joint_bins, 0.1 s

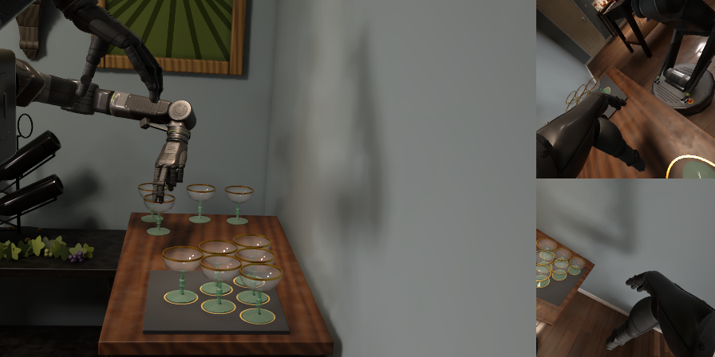R joints 119 68 -71 117 -88 101 -131, 372 -291 502, 0 0 -100, 100 0 0, 96, tips 15 -12 123, 21 106 124, 4 106 125, -13 107 122, -28 104 102. L joints 52 69 -57 88 115 -83 -89, 387 361 155, 0 -1 -100, 18 98 -1, 96, tips 15 12 123, 24 -106 124, 6 -106 125, -10 -40 66, -21 -39 60. Torso joints 331. Camera 559 -1388 641, 6 97 -24, 100 -4 6

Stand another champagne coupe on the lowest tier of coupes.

128 128 128 128 128 128 128 255 128 128 128 128 128 128 128 128 128 128 128 128 128 128 128 125 132 130 118 130 121 114 255 128 128 128 128 128 128 128 128 128 128 128 128 128 128 128 128
